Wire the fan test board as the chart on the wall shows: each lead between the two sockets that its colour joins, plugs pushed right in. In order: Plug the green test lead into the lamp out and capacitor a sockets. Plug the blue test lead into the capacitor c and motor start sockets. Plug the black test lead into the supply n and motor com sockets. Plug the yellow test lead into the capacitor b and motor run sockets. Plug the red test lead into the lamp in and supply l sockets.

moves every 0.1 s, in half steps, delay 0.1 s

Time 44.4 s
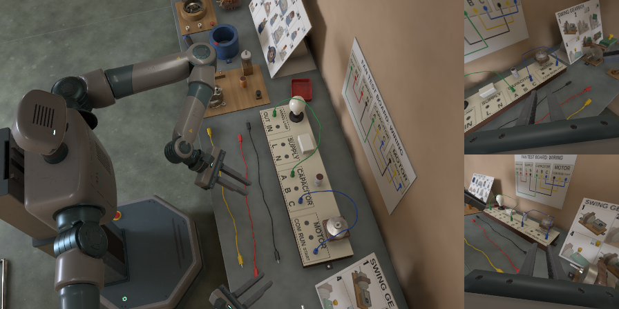C563 R498849320568540562567500426024e399781229 L485843391573564477470501405025e451801491

hold
R494496501
hold
hold
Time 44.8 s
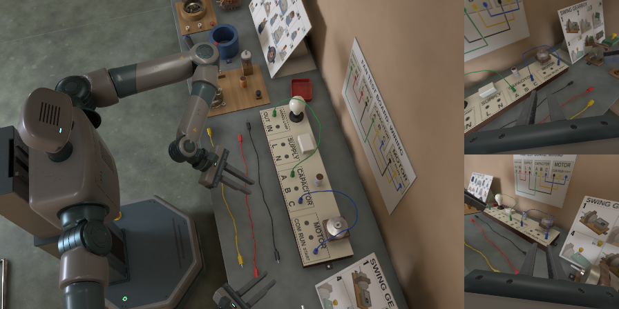C563 R500850321567541562567501426024e399781229 L487843392573565477470500405025e451801491

hold
hold
hold
hold
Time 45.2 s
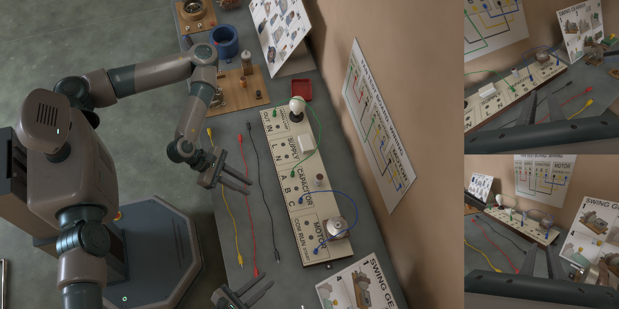C563 R499850321567541562567500426024e399781229 L487843392573565477470500405025e451801491

hold
R498492502496498501500 L497500509502502502500
R499488504491496504500 L499504516505504505500
R499486506487496504500 L498506523507506507500
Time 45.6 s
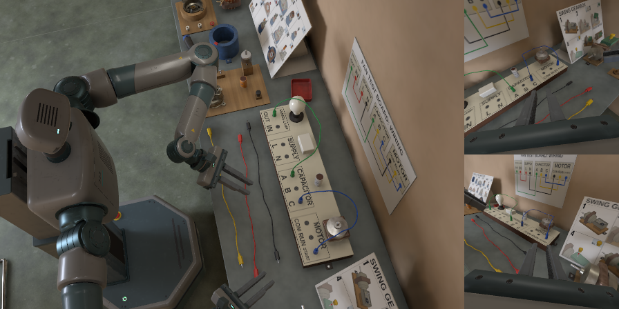C563 R499849321567541561568500426024e400779229 L487844392572565477469501405025e451801492

R499482508485494505500e527448514 L498506525510506508500
R500480512483494505500 L497508529512508510500
R500476514483492505500 L497510531512510512500
R499476514481490505500 L498510533512510512500
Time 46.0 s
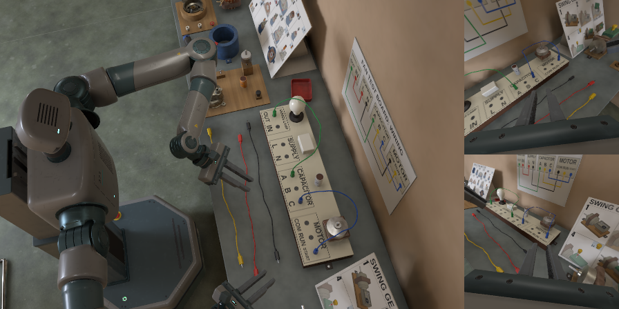C563 R500847322564549559570495429024e405768232 L487845397568570478465505406025e449797496

R501470518475488508500 L497514543517512515500
R502462520468486512500 L495518554522516519500e483464540
R502464522471488509500 L495516552519514517500e484462535
R499476516481492505500e536420553
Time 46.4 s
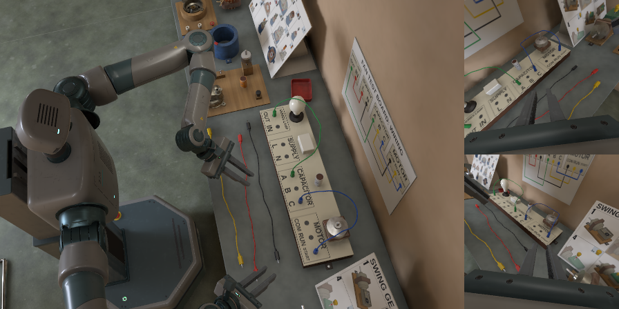C563 R500842325557561555575489435024e415744244 L487848404559578481457511410025e447792502

Re513478518 L496502513505504505500
hold
hold
R498498500e501510496
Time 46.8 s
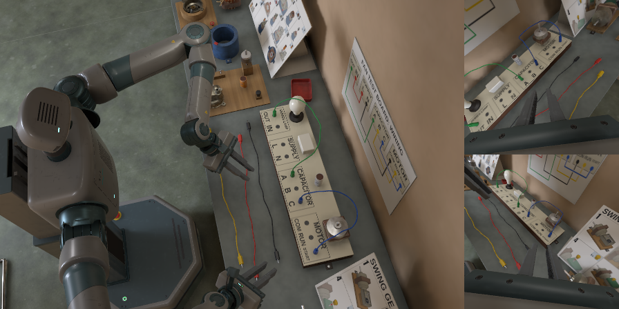C563 R501840326555565553577486437024e416741246 L486849406556581482454513412025e446790503

Re501510496
hold
Re501510496 L498498502
hold
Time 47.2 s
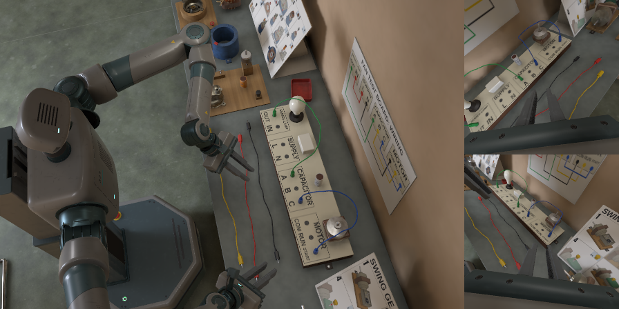C563 R501840326555565553577486437024e416742245 L486849407556581482454513412025e446790503

Re501514496
hold
Re501510496
hold
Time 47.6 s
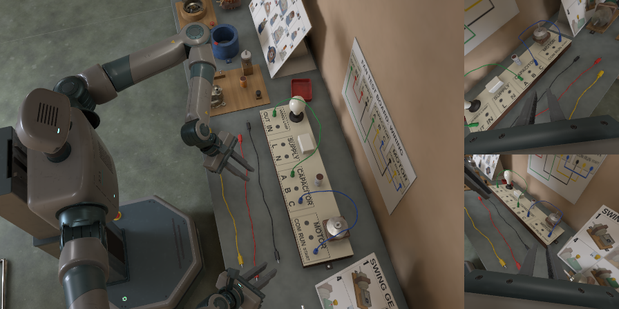C563 R501840326555565553577486437024e415744244 L487849407556581482454513412025e446790503

Re501512496
Re499512494
Re499514494
Re499514494
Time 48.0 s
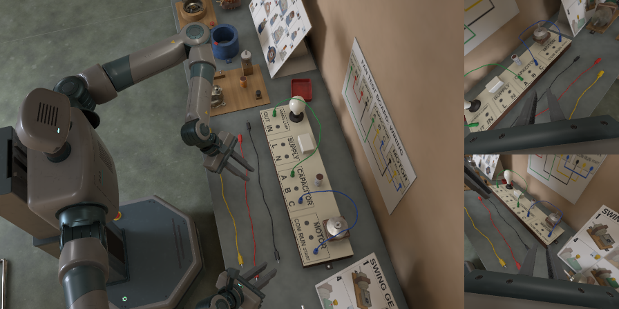C563 R501840326555565553577486437024e414745243 L487849407556581482454513412025e446791503

Re499514494
Re499514492
Re499516492
Re499518492
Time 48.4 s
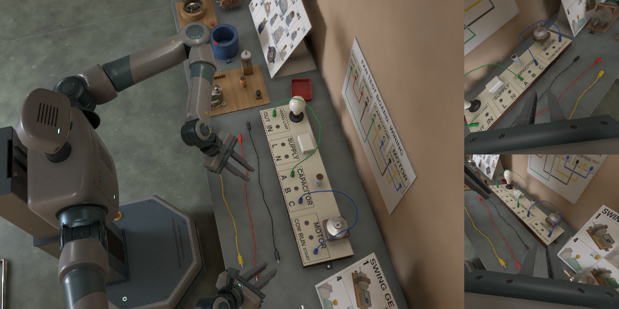C563 R501840326555565553577486437024e414747242 L487849407556581482454513412025e446791503

Re498520490
R496498503e498524490
Re496526489
Re493534485
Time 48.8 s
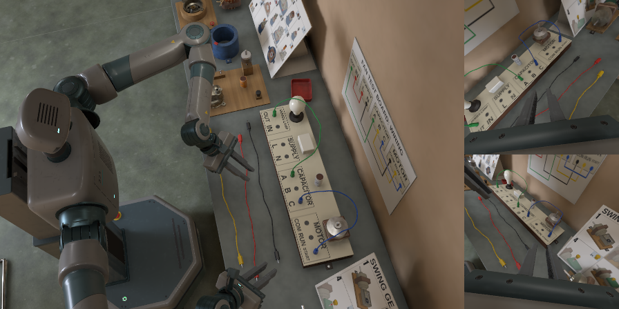C563 R501840326555565553577486437024e412752239 L487849407556581482454513412025e446791503

Re493536485
Re491542481
Re491548481
Re488554480
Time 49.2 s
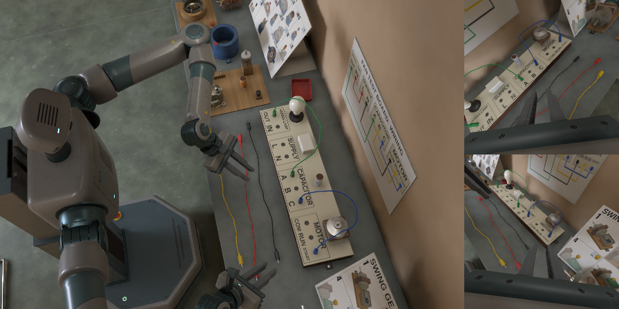C563 R501840326555565553577486437024e410759236 L487849407556581482454513412025e446790503

Re486562478
Re486568480
Re489572484
Re487572482
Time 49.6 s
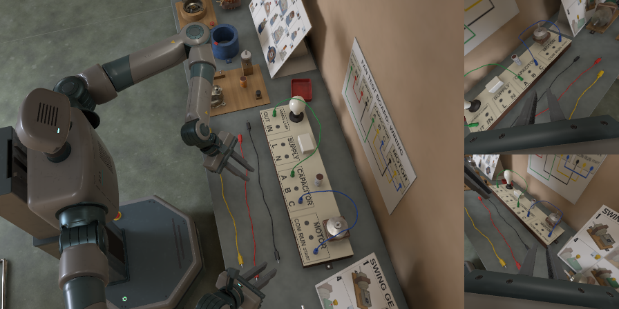C563 R501840326555565553577486437024e407770233 L487849407556581482454513412025e446791503

Re489570486
R496498501e495564493
Re495554495
Re495546495
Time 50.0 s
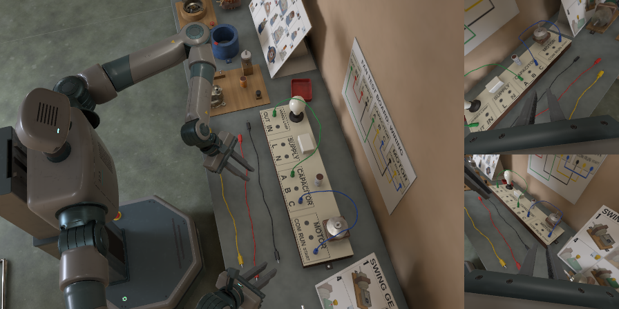C563 R501840326555565553577486437024e406779231 L487849407556581482454513412025e446791503

hold
Re502530500
hold
hold
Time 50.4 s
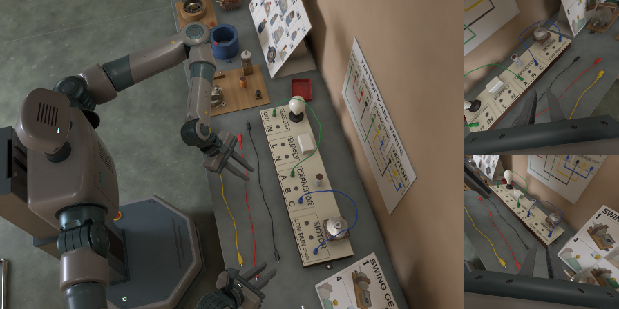C563 R501840326555565553577486437024e405783230 L487849407556581482454513412025e446791503

Re502520498
hold
hold
R499488504492496503503 L496502513505504503500
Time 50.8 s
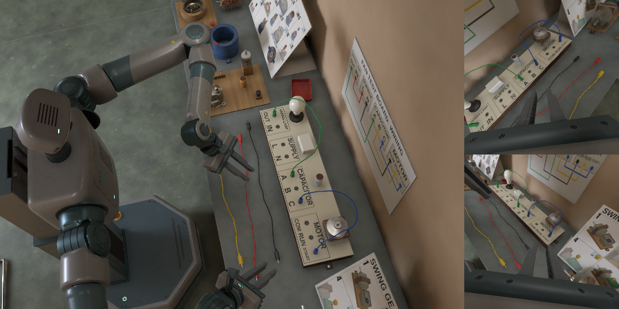C563 R501840326555565553577486437024e405785230 L487849407556581482454513412025e446791503

R500474512479490508500e545570512 L496512535514510512500
R503460518468486512500e578600529 L496518558522516519500
R504454524460482513500 L498522569527520524500
R503456528454480514500 L494522572527520526500
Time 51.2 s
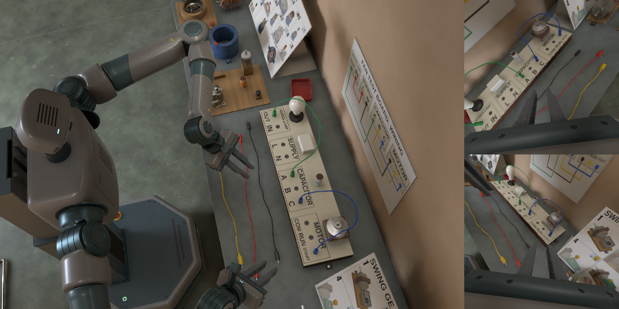C563 R501837327550572548580483442027e414797233 L486851413549586486448517416025e444787507

R503462526454480514500 L496520572527520526500
R504474522456482514500 L494520572527520524500
R502484522456484514500 L494520570527520524500
R502490522455484512500 L494518570527520524500
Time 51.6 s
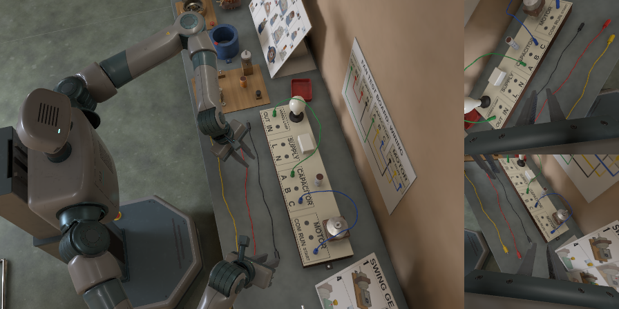C563 R502831332538587533588478458027e437808247 L486856425535594496435521427025e442783510

R504494524455484512500e607488587 L494518570529520525500
R504496524456482514500e596462581 L494518572529520525500
R504496524458482514500e584442574 L496516570529520525500
R504500522458482514500e573436568 L496516572529520525500e506486489
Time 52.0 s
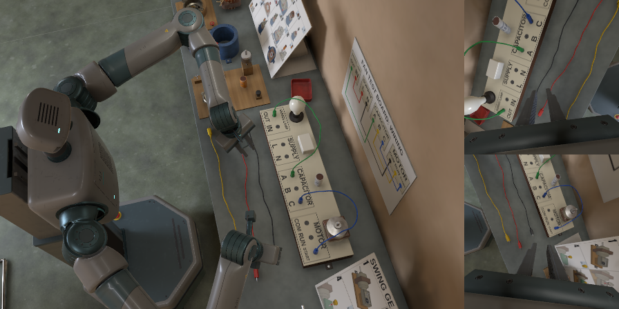C563 R503831335529594515593476471027e450806258 L486859435522597507425522438025e442780510

R503504520457484512500e565434568 L496516572529522523500e506488489
R503520520458484514500e559438569 L496518572529522523500e509492484
R504540522458484514500e555448569 L494522572529520523500e513498479
R504564522458482514500e551456572 L494524570529520525500
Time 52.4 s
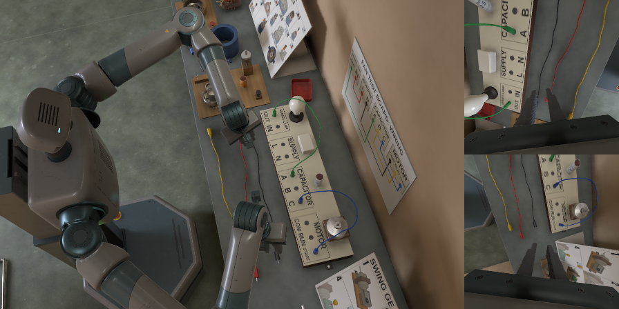C563 R504833339519598490597480489027e464792272 L486862449509597523414519453025e443778508

R504588522457482512500e550464576 L496526570529520523500
R504604522459482511500e547466583 L496528570529520523500e510504486
R504612522459482511500e549466593 L496528572529520523500e514512477
R502614520460484513500e550470609 L496530570529520523500e514520477
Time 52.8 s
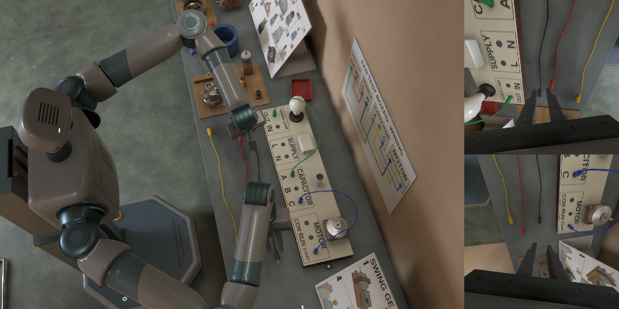C563 R506849343514594468599487504027e473786286 L485867461498592538407512467025e445779504

R503610520460484513500e548478620 L498528567527520524500
R503600518463484511500e542488621 L497524562524518522500
R503586516469486510500e532496610 L497520553522516519500
R502560512479490506500e523506581 L497514539517512513500
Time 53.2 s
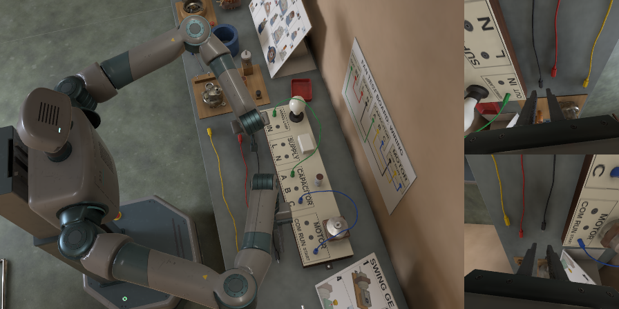C563 R507868346511584448599497515027e480783306 L485872473491585553402503479025e447782501

R501532506
hold
hold
hold
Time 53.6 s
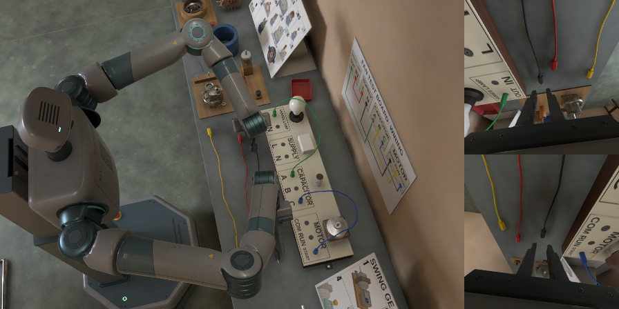C563 R507874347511581442598500518027e482784311 L485874476490581558401499483025e448782500

hold
R498516500500502500495 L498516502500498498497
R498534500500504500500 L498534500500496498500
R498550500500506500500 L496550501500494500500
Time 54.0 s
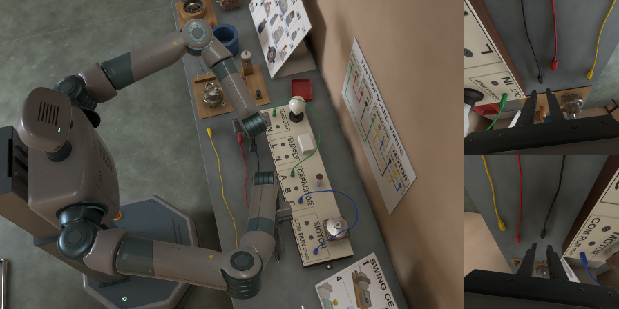C563 R507875347510581442598500518022e482785311 L485875476490581558402500482022e448784500

R498554500500506500500 L496556501500494500500
R498548500 L496550501
R498536500 L496538501
R498520500502502498500 L498520500500498498500
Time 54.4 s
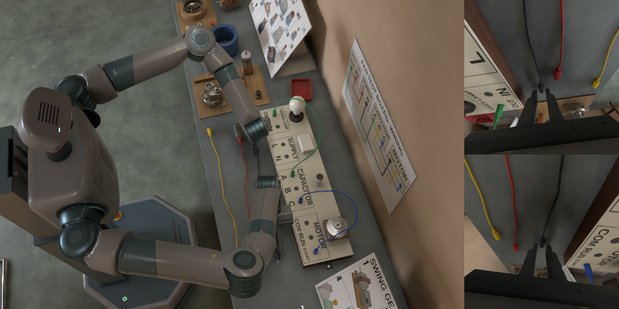C563 R507884347508581442599501515022e482791313 L485884476488581557402500479022e449790499

hold
hold
R498500500500500500478 L498500498500500500478
hold
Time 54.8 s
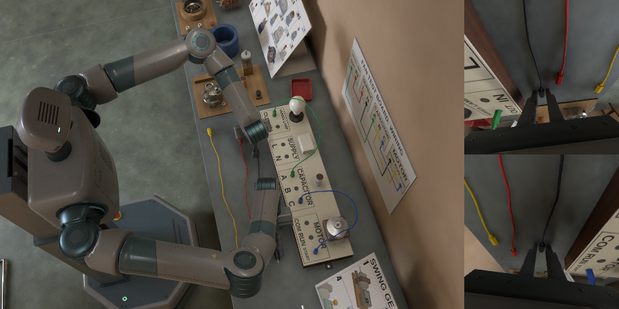C563 R507886347508581442599500514022e482792313 L485886476488581557402500478018e449791498

hold
hold
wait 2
R498478502508500501500 L500480498493500497500
R500458502516502501500 L501460496484498493500
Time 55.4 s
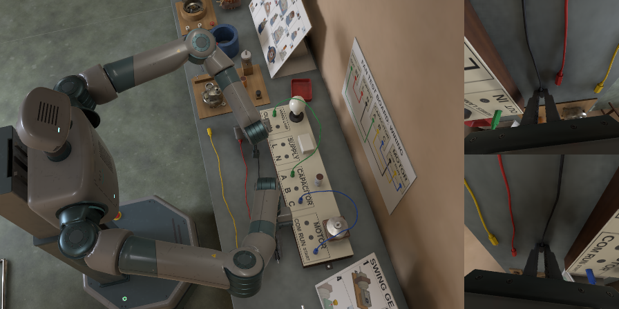C563 R507886347508581442599500514014e482792313 L485886476488581557402500479014e448791499

R503438504528504499500 L503438495474496488500
R501432504534506498500e480454422 L503432493467492486500e474474547
R503434506540510497500e472458413 L506434491464490480500e452458573
R505440505544512496500 L508440490462488478500
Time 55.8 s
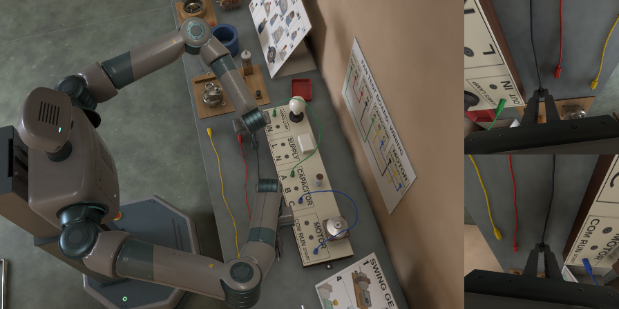C563 R508877348508589456599497512014e478784300 L486877475492589544403503476014e442784510

R509444505546512494500 L510442490459488477500
R509446505546512494500 L510446490459488477500
R509444506546512494500 L510446488459486477500
R509444506546512494500 L510444488459486475500
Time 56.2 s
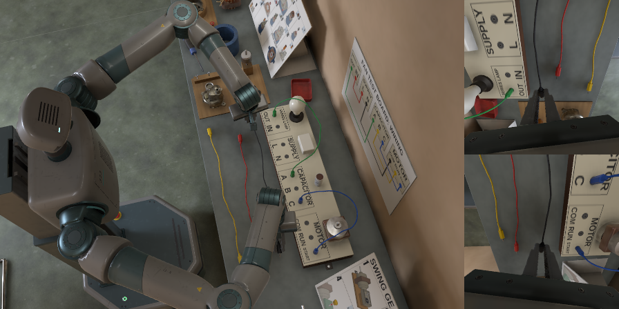C563 R509867349509598480600492503014e471781283 L488867473502598522406510467014e431780523

R509444506546514494500 L514444487459486477500
R513448506546516494500 L516446487459486477500
R518454509544518494500 L522454484460482479500
R524462512542520497500 L527460481462480480500e459512534
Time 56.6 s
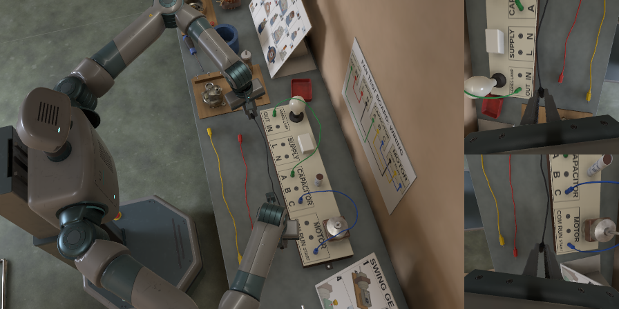C563 R511858350512599506599488491014e463782270 L491858471515599499411513456014e421781534

R531468515540522499500e471512462 L534468476463476484500e472512523
R536474518539526501500e476512470 L539474471463474486500
R540478517539528501500 L543478470463472486500
R542480519539528501500 L545480470463470486500
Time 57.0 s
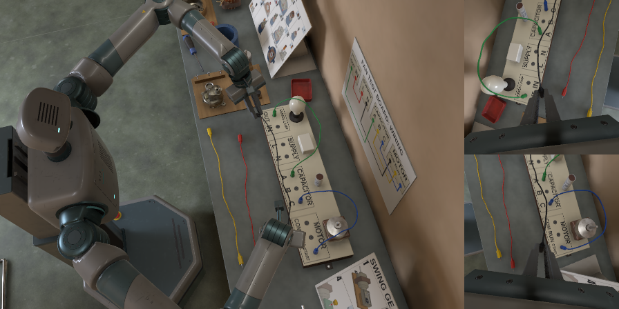C563 R517853353515595527597492475014e458784264 L497853467526595480420510441014e416783537

R542478517539528501500 L545480470461470487500
R542480519539528503500 L545480470463470488500
R545480525537530502500 L550480463465468488500
R546484530533532502500 L555482454468466489500
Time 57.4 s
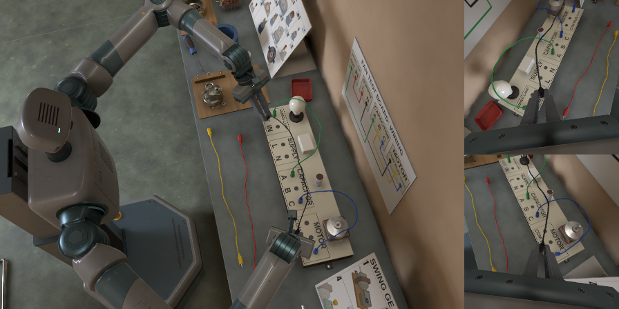C563 R525850356520587545591501458014e455788260 L505850461537587466432500427014e415788539

R548486542529536501500 L561488443472464491500
R548494550524538500500e512512512 L565494434476462492500e546518463
R545502557520538497500e523506528 L564502428482460489500
R537512558517536493500 L558512427487460486500
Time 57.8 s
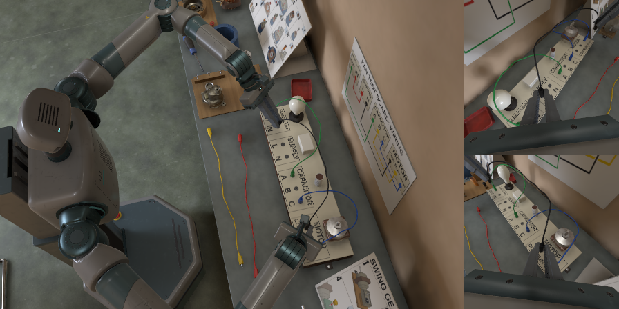C563 R534848363530579554580510441014e457790263 L516848451549579462449490414014e421791533

R522528553515532483500 L541528434492466479500
R508542543512526476500 L525542445497472474500
R491556530511518470500 L503558459503482469500
R480562522511512468500 L491564471504488467500
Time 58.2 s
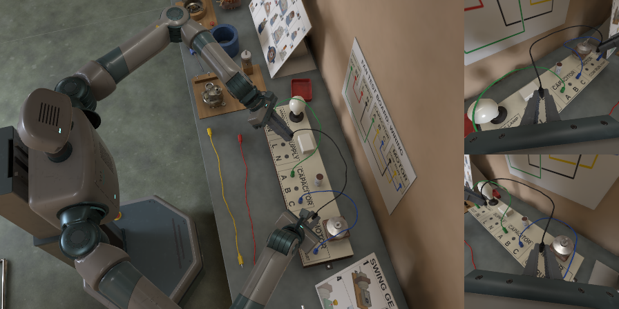C563 R538854371547571553569508428014e459796265 L523854440564571470466491406014e427801527

R473560511509506472500 L482560481505494471500
R476550504506502477500 L480550489504496475500
R484530501 L485530495
hold
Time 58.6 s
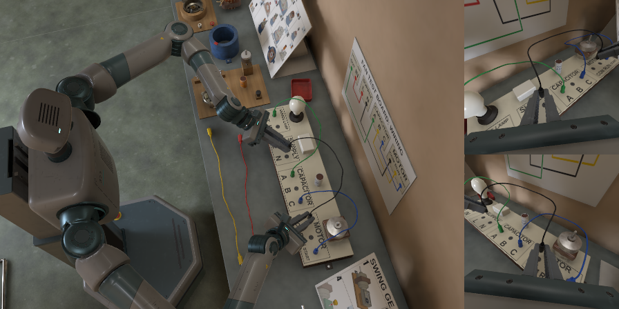C563 R534864373559560554567501426014e455807263 L521864437576560474469499405014e424816526

R496504501
hold
hold
hold
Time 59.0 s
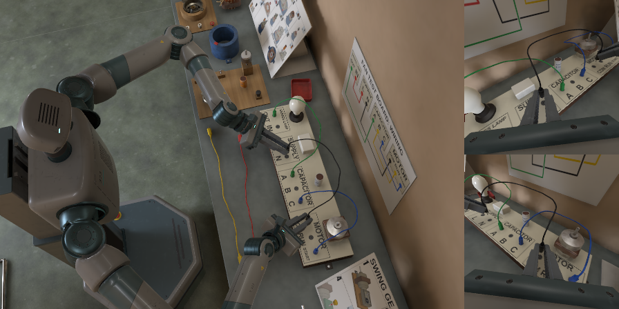C563 R534865373560559554567500426014e454808262 L520865437577559475469500405014e424817526

hold
hold
R498510500500502498500 L496516501502500500500
R498522500 L496530501e499514494
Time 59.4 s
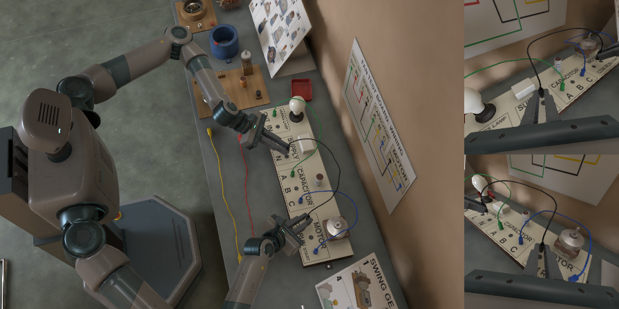C563 R534866373560559554567500426014e454809263 L520866437577559475469500405014e424817526

R498526500 L496534501
R498520500 L498526502500500498500
R496518501502500500500 L496520501
R496514501 L496514501
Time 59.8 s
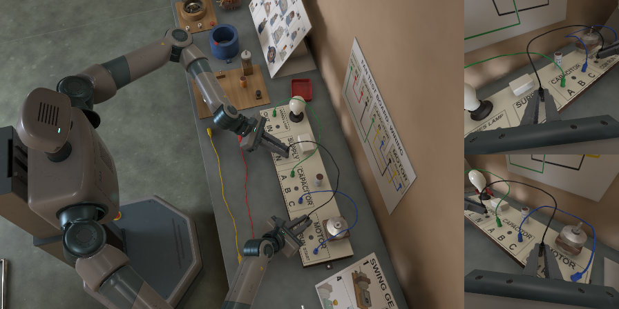C563 R534870373561558554566500425014e454812263 L520871437577559475469500405014e423820525

R498514500 L498512500
R498512500 L498512500
R498512500
hold
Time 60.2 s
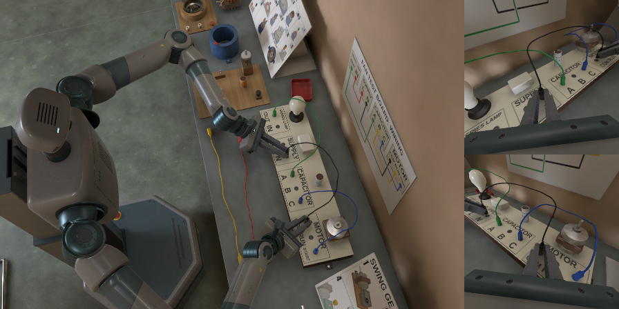C563 R533872373561558554566500425014e453813263 L520873437578558475469501405014e423821525

hold
hold
R500512502 L498514500
R500520502 L498522500
R500526502 L500528500
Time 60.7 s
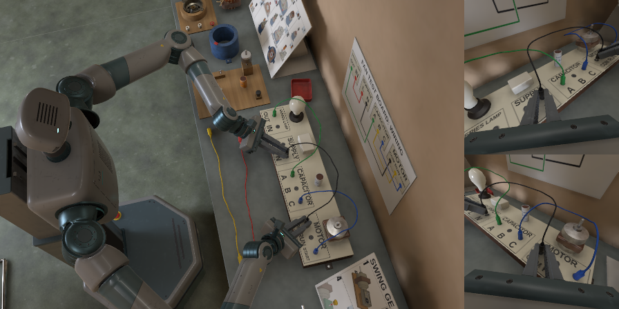C563 R533873373561558554567500425014e453814263 L520873437578558475469501405014e423822525

R498528500 L500530500
R500528502 L500530500
R500524502 L500524500
R498506502 L498508502
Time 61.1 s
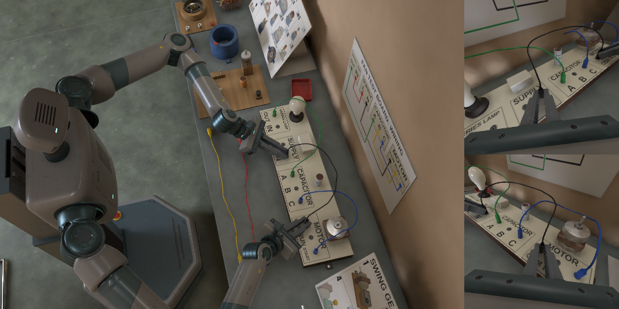C563 R533874373562556555566500425014e453816264 L520875437578557475469501405014e422824524

R498498502 L498498500
R498494500 L498496500
hold
hold
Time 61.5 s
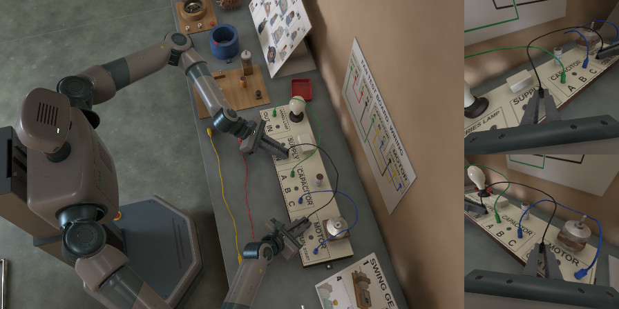C563 R534874373561558554567500425014e453815263 L520875437577558475469500405014e422823525

hold
hold
hold
L498494500
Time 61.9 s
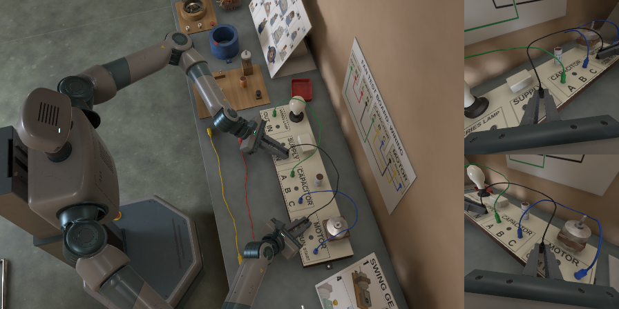C563 R534874373561558554567500425014e453814263 L520875437577559475469500405014e422823525

hold
hold
R498494500500500498510 L498494500500500500510
hold
hold
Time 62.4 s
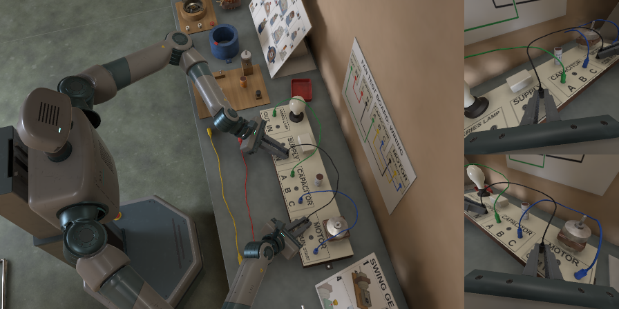C563 R534874373561558554567500425024e453814263 L520874437577559475469500405024e423822525

hold
R493494497 L492492503e501490504
R483478487 L479478508
R470462477496498501500 L464462513504502501500
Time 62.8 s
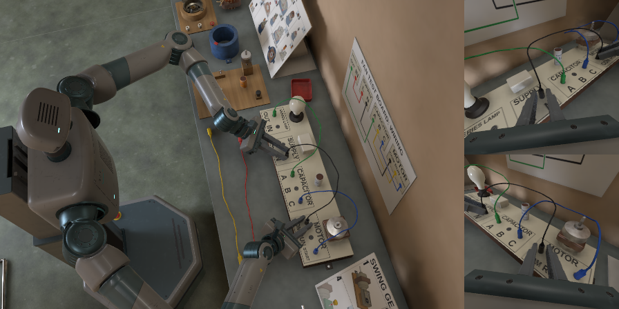C563 R533873373561558554567500425024e453814262 L520874437577559475469500405024e422821525

R458454471492496503500 L450456517507504505500
R461460476491496504500 L454460514507504505500
R475476484 L472476511505504505500
hold
